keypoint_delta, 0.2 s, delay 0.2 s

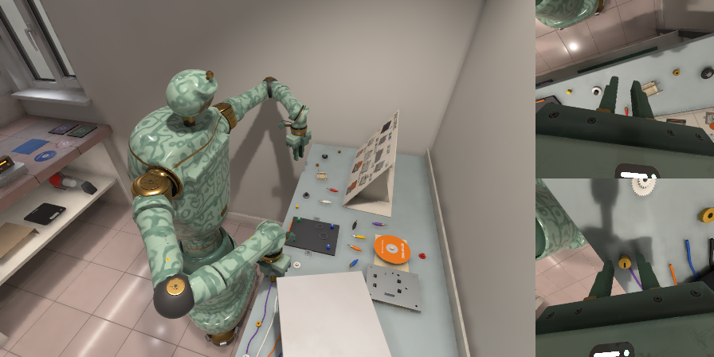R -28 838 519, 0 100 0, 84 0 -54, 36. L 99 724 1039, 1 100 0, 74 -1 67, 21. Base. Camera 857, -3 63 78, 100 5 0

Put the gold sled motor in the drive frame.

R500503500519499488480499513 L500500500
